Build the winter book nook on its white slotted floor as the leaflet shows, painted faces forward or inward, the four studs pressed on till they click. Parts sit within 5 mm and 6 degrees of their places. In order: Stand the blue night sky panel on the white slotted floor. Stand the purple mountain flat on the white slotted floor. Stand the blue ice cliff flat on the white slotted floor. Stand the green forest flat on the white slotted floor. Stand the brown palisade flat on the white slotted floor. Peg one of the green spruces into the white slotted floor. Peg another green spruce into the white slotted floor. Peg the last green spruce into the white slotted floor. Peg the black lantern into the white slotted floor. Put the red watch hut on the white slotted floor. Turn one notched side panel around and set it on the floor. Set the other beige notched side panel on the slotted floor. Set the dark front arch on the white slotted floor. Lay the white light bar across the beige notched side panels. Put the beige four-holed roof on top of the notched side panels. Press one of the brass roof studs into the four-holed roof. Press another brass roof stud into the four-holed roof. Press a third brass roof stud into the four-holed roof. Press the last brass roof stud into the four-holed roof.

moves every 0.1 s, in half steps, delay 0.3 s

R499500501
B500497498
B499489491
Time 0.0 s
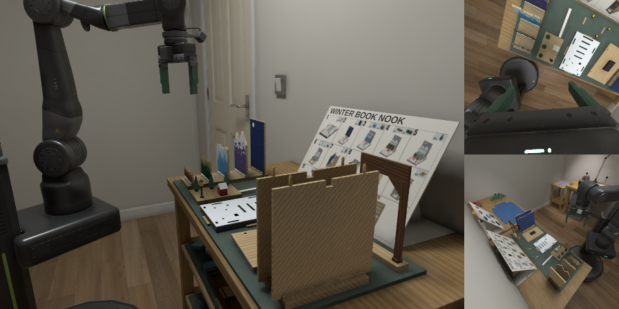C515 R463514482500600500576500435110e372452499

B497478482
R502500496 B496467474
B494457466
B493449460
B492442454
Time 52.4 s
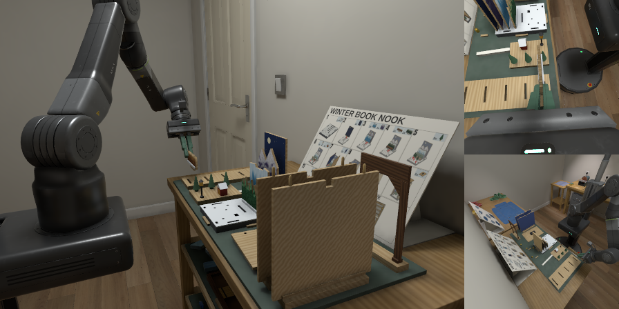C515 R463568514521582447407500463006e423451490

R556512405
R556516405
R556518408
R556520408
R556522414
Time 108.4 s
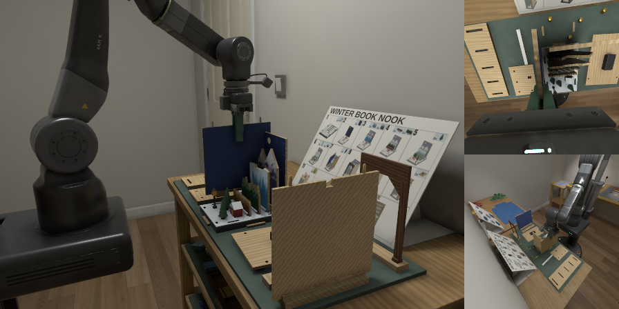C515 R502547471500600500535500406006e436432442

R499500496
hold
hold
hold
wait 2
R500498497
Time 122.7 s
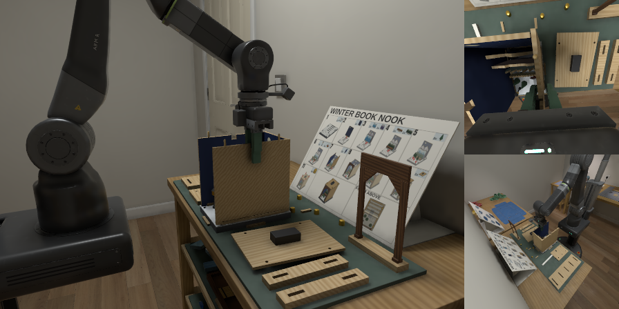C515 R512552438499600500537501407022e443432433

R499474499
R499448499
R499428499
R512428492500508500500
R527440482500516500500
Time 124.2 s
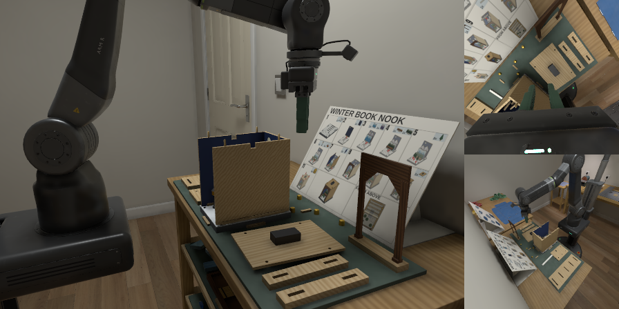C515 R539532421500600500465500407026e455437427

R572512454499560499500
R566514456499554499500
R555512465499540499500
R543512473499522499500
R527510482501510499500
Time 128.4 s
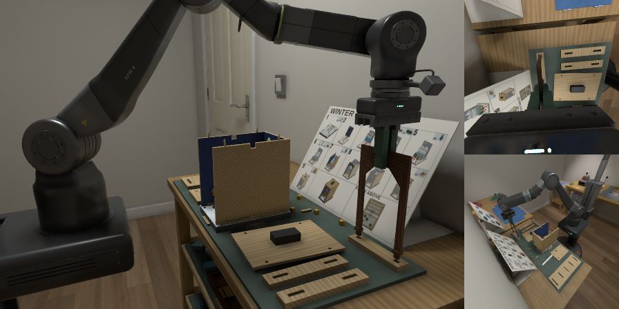C515 R571545400500600500407500463005e485458419

R394474499500504500500
R391488501499504501500
R388498504499504501500
R388504507501504501500
R389510508501504501500
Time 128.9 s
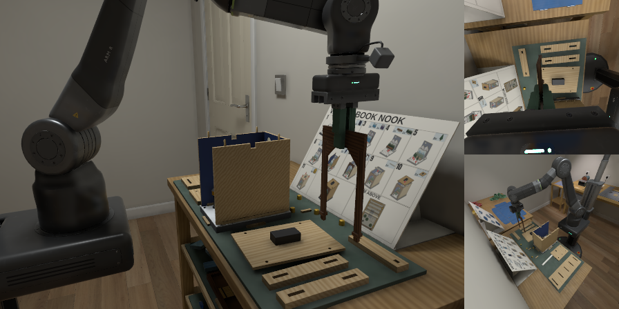C515 R548536398501600500407501464005e467443419

R391514510
R391516516500504500500
R392516520500504500500
R393514527499504501500
R397512537
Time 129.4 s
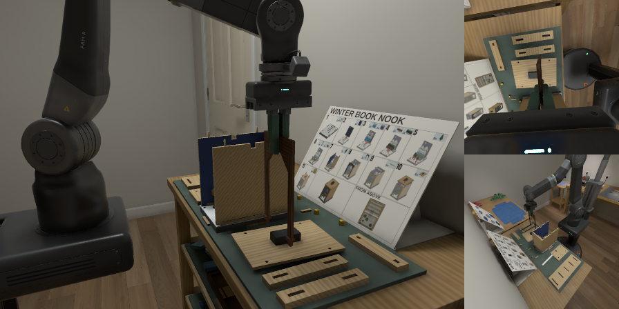C515 R519539400500600500405500467005e444432420

R403512548501504501500
R409510561
R424506577500504500500
R441504589500504500500
R458502595
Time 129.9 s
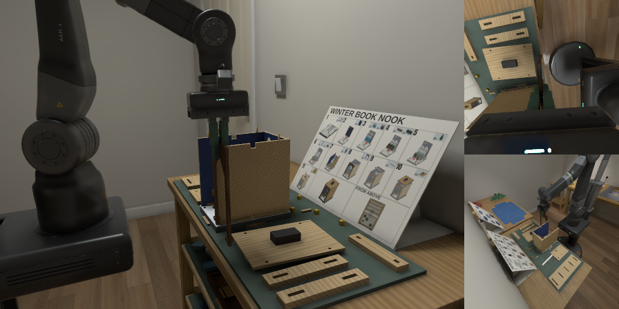C515 R491543410500600500404500471005e421427422

R472502593503502500500
R485504580
R498504565
R510504543
R514504523501500501500
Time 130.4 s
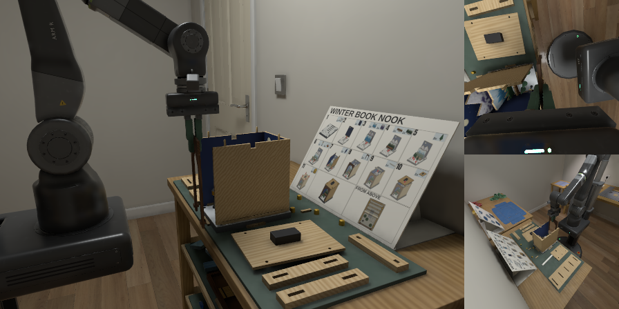C515 R478544433501600500404500474005e407426421

R510502510
hold
hold
hold
hold
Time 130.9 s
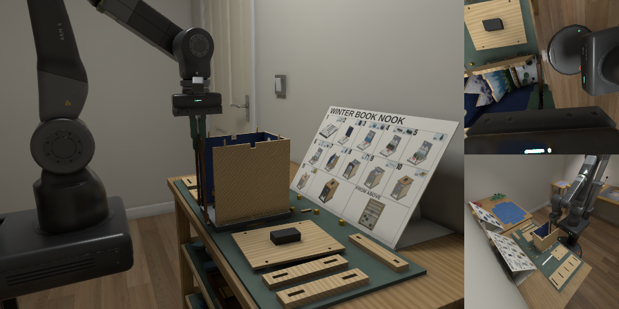C515 R479545441500600500403500474005e411426423

hold
hold
R501500499
hold
R501500499
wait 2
R501500501
R504500502
R508500503
R510500504
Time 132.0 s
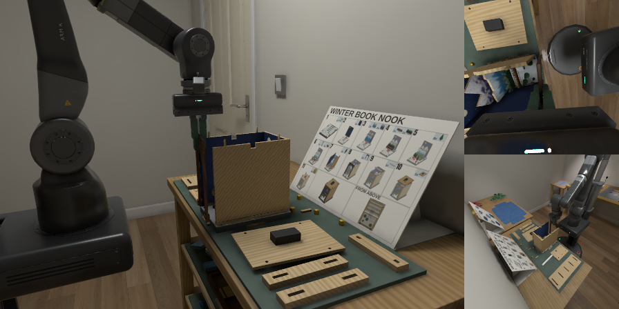C515 R480545441500600500404500474005e411426423

R510500504
R506500506
R501500507
R503500506500494500500
R507500504500488500500
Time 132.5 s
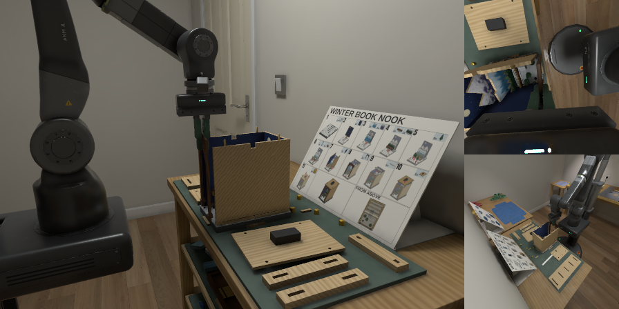C515 R482545442500600500404500474005e414426424

R507500504500484500500
R507500504501484499500
R504504502
R501508499
R501510499
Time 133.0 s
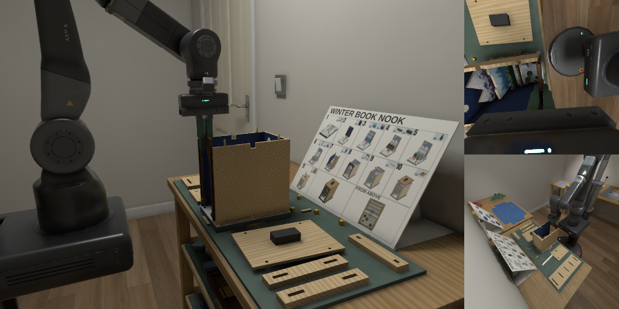C515 R483545443500600500406500467005e415426425

R500510500
R500510500
R500500500
hold
R499500501
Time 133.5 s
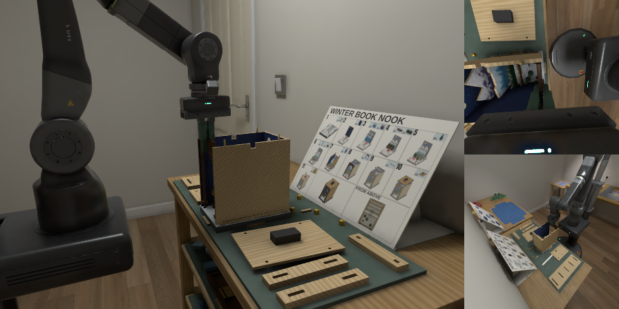C515 R484547443500600501407501463005e417427426

hold
hold
hold
hold
R499498499
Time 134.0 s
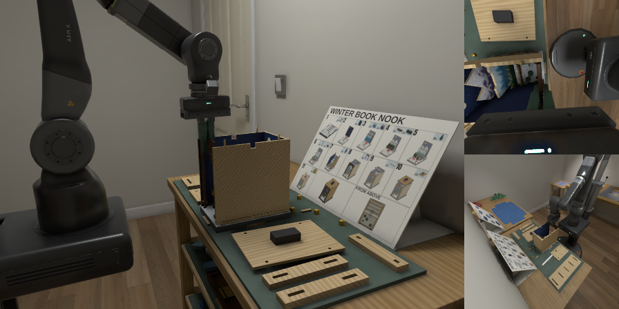C515 R484547443500600501407501463005e417427426

hold
R497498500
R497500500
R499504499
R500508500
R500512500
R499512501
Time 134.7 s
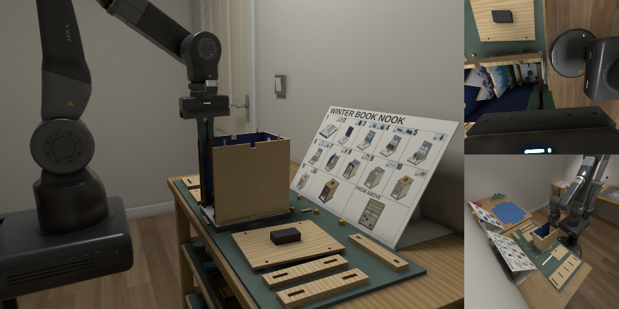C515 R484547443500600501407501463005e416427426

R500510500
R500508500
hold
hold
R497502500500500500517
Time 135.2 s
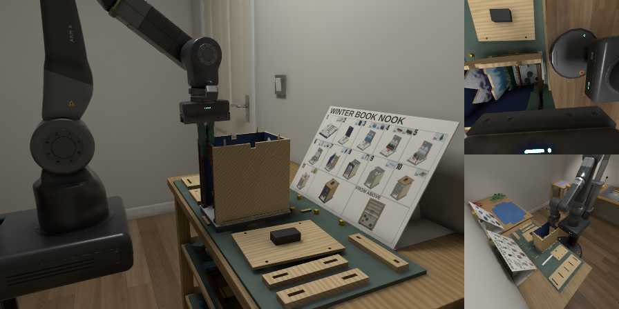C515 R484550443500600500407500463005e418427427

hold
hold
R500502500
hold
hold
R500496500
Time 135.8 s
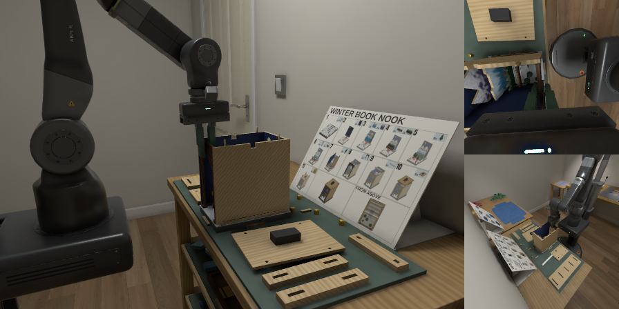C515 R483550443500600500407501463022e419427427

R500488500
R499472499
R497452500
R503440506500496500500
R515436522500492500500
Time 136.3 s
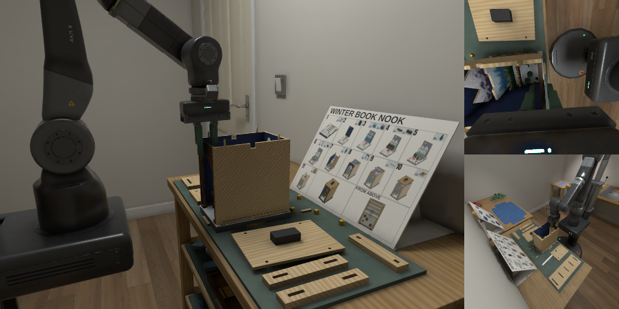C515 R484548443500600500407500463022e418427427

R530446543499482501500
R546464569499466501500
R559484588500450500500
R563500595500442500500
R561510594500440500503
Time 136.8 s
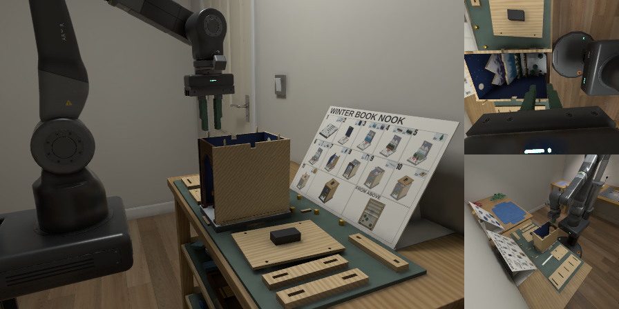C515 R488533450500600500412500453022e412426424

R561518591501440501500
R559530588501440501500
R556546582501440499500
R549562575501440499500
R541580563501440499500
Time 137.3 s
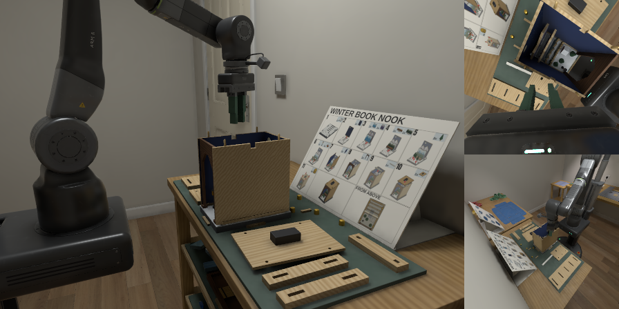C515 R505535475499600500448499414025e431430438

R533594549501440499500
R523602533501440499500
R515604522501442499500
R507604510501446499500
R503596503501456499500
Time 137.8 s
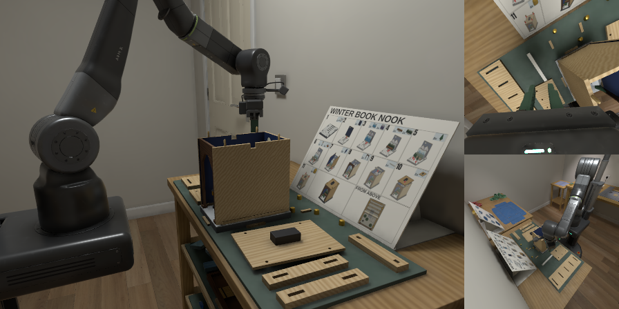C515 R516555492500600499502499400025e449440456

R500580500501472499500
R499560499500484500500
R497538497
R497520497
R499506499
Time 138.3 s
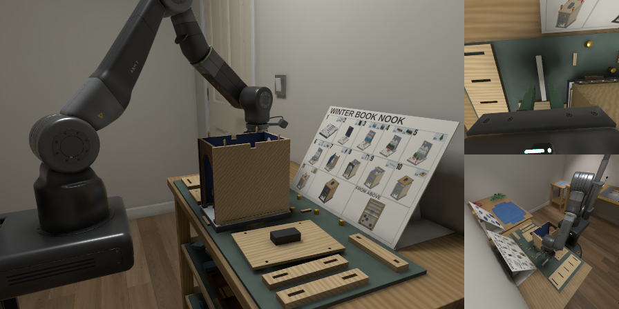C515 R518581495500600500541500409025e461452468

hold
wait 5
R499498496
hold
hold
hold
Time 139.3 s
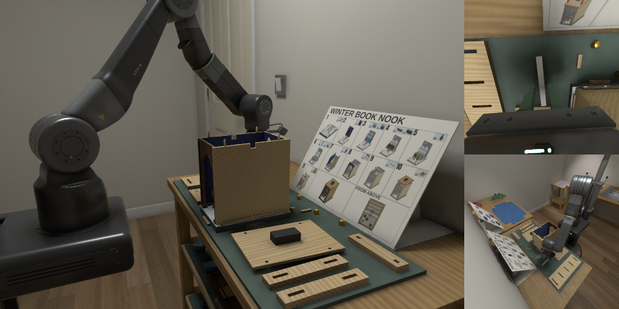C515 R518585495500600500542500409025e464455470

R499508499
R497518500
R497528500
R499532499
R499526499
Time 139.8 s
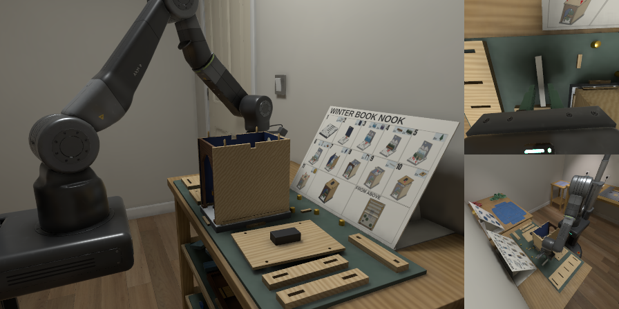C515 R518586495500600500542500409025e464455470

R499516499
hold
R499500499
R499500499501500499475
hold
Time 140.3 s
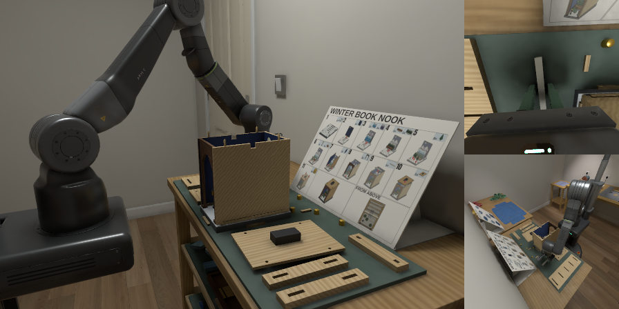C515 R518593495500600500542500409025e467459473

R499498499
hold
hold
hold
hold
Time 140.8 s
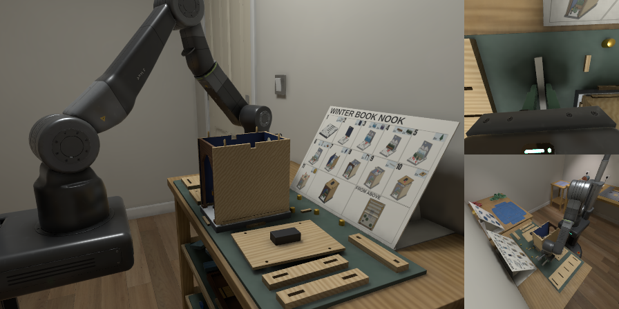C515 R518593495500600500542500409013e467459473

hold
R499482499
R499464499500498500500
R497438506501492501500
R497416514501484501500
R497400520503468503500
R497394520506454506500
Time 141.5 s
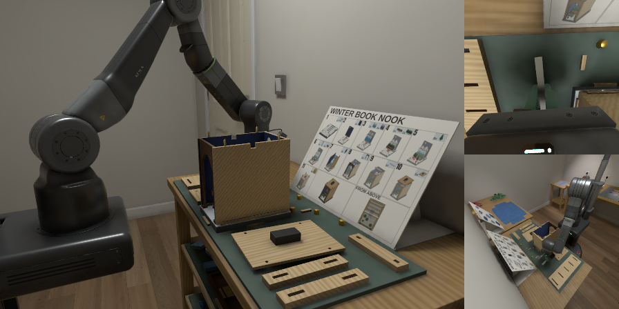C515 R518588495500600500543500410012e466457471

R495392515506448506500
R494392508506444506500
R490392496507444507500
R488396481505444509500
R486408459504444507500
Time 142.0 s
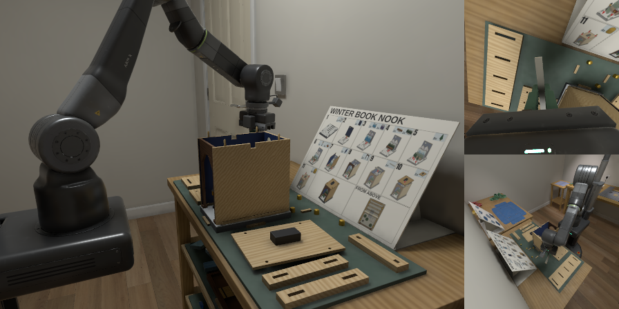C515 R517560500496600503573505432012e455446463

R483424439503446509500
R481446419503448509500
R480466406500446508500
R479484396500446508500
R477496392498446507500
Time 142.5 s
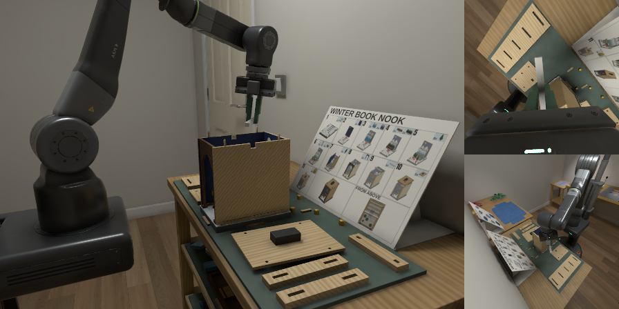C515 R513536490487599504597514478012e447438452

R477504395498448507500
R480510403497454506500
R482518420497470506500
R485522443497484503500
R490520466497492500500
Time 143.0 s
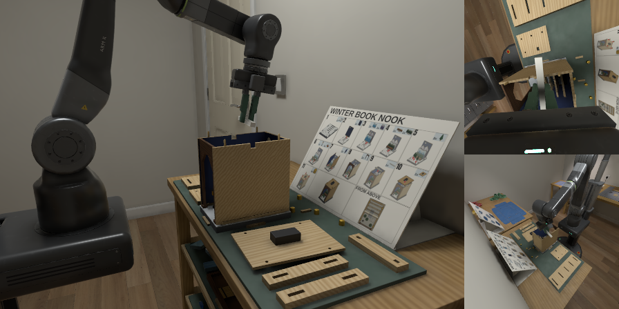C515 R508534463480598496594521526012e442433441

R492516483
R494510494
hold
hold
hold
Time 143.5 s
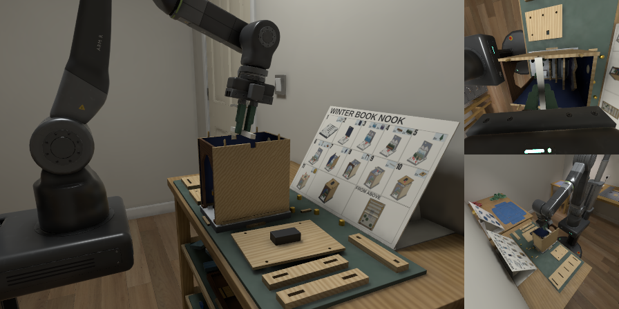C515 R505539452479597492590523536012e441432438

hold
R499502499
R499504499
R499506499
R499508501
R501506501
R504502502
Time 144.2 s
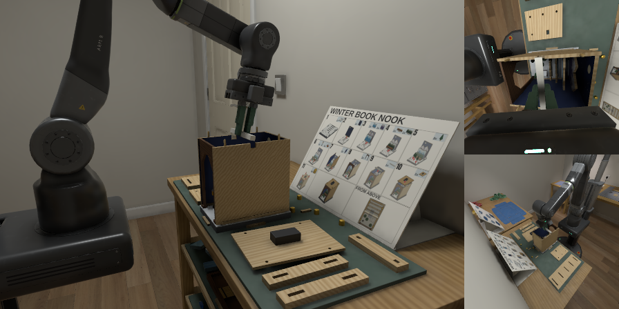C515 R505539451479597491590523536012e442433438

R504500502504500493500
R500500500508500482500
R499500499511500473500
R499500499512500472500
R497502500509500478500
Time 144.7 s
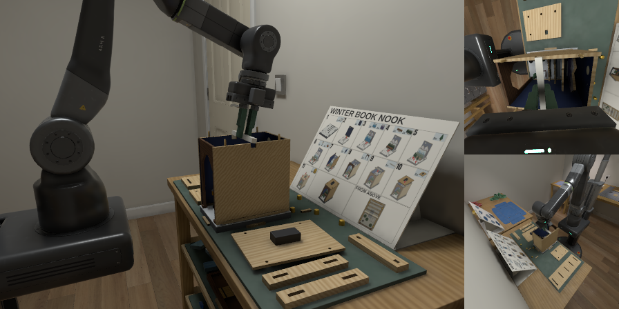C515 R506541452480598493591521537012e442433438

R497506500
R497510500
R499512499
R497510500
hold
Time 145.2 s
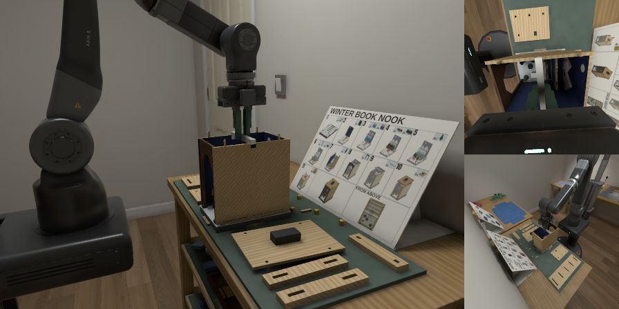C515 R506542452500600500593500537012e433430434

hold
hold
R499500499500500500510
R499500499500500500509
hold
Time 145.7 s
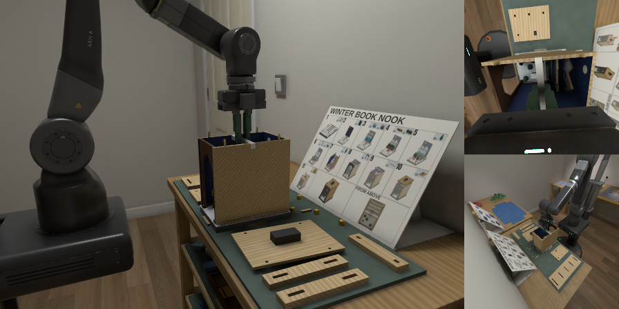C515 R506544452500600500593500537012e434430434

hold
hold
R499488499
R499474499
R503466489
R512464475
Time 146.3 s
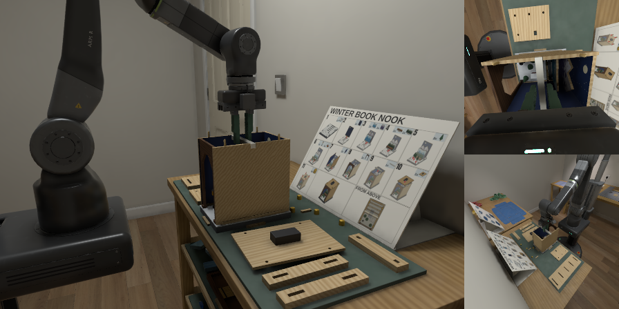C515 R506544452500600500593500537021e434430434

R525474451
R536490427500502500500
R543504415
R543514412500504500540
R542524416499504501540
